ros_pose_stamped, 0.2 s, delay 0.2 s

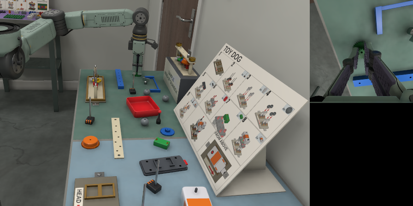R 768 167 24, 0 0 -100, -41 -91 0, 11. Base. Camera 276 -950 497, 42 78 -46, 90 -43 10
pose: {position: {x: 0.7676, y: 0.1674, z: 0.0238}, orientation: {x: -0.977, y: 0.212, z: -0.002, w: 0.002}}
gripper: {position: 0.0114}
base: {forward: 0.0000, left: 0.0000, turn_left: 0.000}

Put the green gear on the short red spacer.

pose: {position: {x: 0.7457, y: 0.1537, z: 0.0520}, orientation: {x: -0.967, y: 0.255, z: 0.000, w: 0.002}}
gripper: {position: 0.0000}
base: {forward: 0.0001, left: -0.0003, turn_left: 0.000}
